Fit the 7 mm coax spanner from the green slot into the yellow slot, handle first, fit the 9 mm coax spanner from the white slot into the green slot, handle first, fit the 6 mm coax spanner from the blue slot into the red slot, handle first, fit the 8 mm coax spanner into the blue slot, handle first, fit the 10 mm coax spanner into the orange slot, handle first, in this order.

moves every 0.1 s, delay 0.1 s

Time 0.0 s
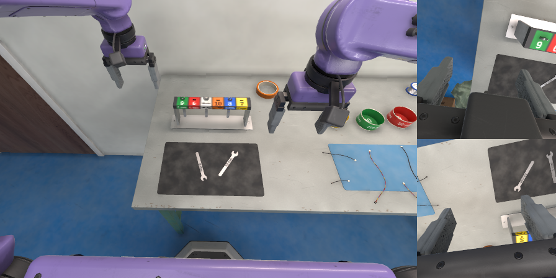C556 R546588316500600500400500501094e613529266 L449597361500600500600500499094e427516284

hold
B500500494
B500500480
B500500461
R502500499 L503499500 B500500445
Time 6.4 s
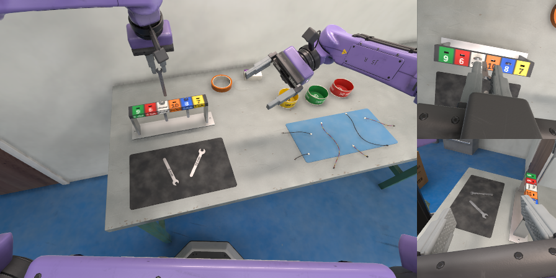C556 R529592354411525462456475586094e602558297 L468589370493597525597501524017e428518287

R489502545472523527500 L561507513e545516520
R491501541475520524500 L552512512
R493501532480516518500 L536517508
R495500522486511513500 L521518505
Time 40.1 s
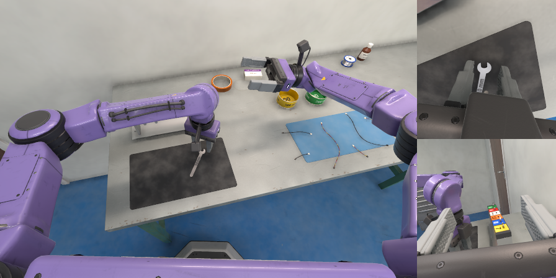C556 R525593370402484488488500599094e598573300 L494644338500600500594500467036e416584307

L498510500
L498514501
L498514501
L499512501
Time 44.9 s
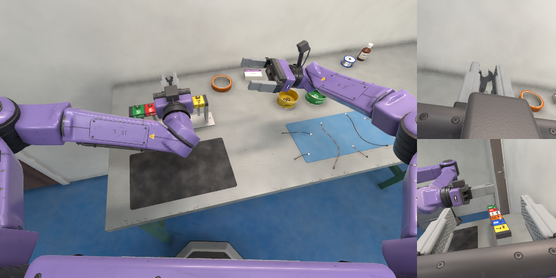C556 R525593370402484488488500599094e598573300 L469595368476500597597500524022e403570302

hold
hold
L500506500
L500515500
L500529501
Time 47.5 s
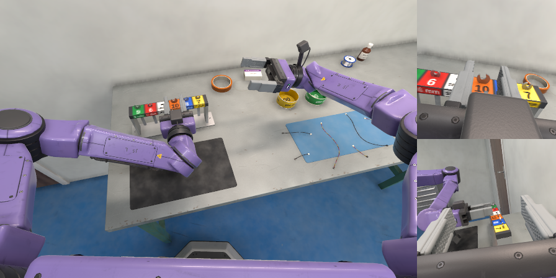C556 R525593370402484488488500599094e598573300 L471608361478501597597500522036e405578303

L503454481
L502466487
L501480493
hold
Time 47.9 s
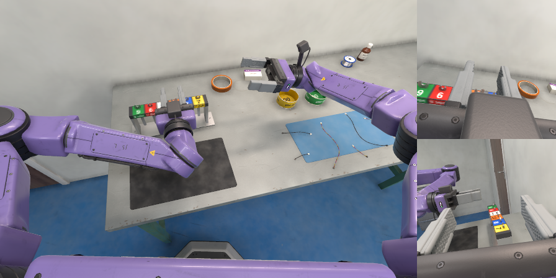C556 R525593370402484488488500599094e598573300 L472596356478501597597500522036e403576302

hold
hold
L500499500
hold
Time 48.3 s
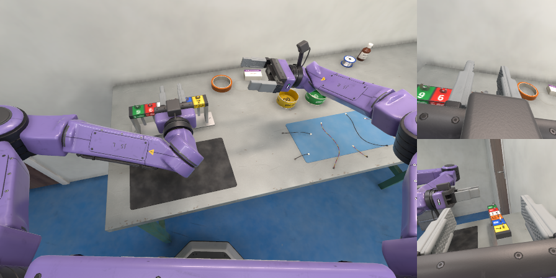C556 R525593370402484488488500599094e598573300 L472595356477501597597500523036e403576302

hold
hold
hold
hold
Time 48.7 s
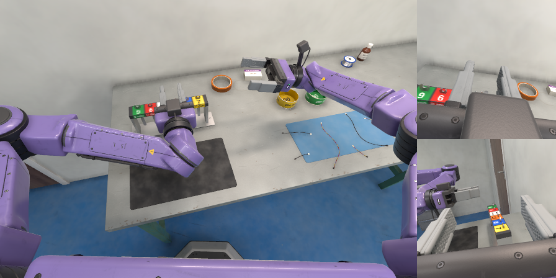C556 R525593370402484488488500599094e598573300 L472595356477501597597500523036e403576302

hold
hold
hold
hold
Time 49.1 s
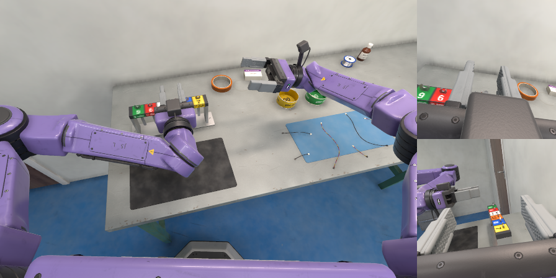C556 R525593370402484488488500599094e598573300 L472595356477501597597500523036e403576302

done
